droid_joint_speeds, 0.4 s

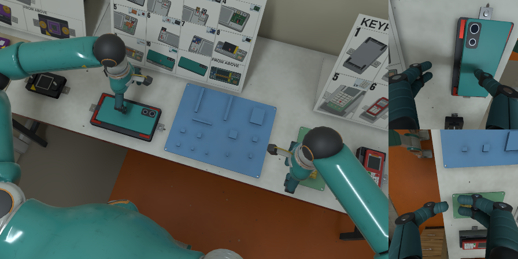R joints 138 109 -105 128 106 -86 45, 378 -347 941, 1 0 -100, 100 -1 1, 15, tips 0 -17 130, 12 15 131, -12 15 131. L joints 102 60 -61 109 -87 98 -106, 476 134 901, -1 0 -100, -100 -2 1, 81, tips 0 49 145, 12 -48 146, -12 -49 147. Torso joints 391. Base. Camera 134 -175 1794, 31 10 -94, 29 -96 -1

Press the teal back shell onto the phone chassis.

[0.00, 0.00, 0.00, 0.00, 0.00, 0.00, 0.00, 0.88, 0.000, 0.000, 0.000, 0.000, 0.000, 0.000, 0.000, 0.000, 0.000, 0.00, -0.01, -0.01, -0.02, -0.02, 0.00, -0.01, 0.36, 0.000, 0.000, 0.000, 0.000, 0.000, 0.000, 0.000, 0.000, 0.000, 0.000, 0.000, 0.000, 0.000]
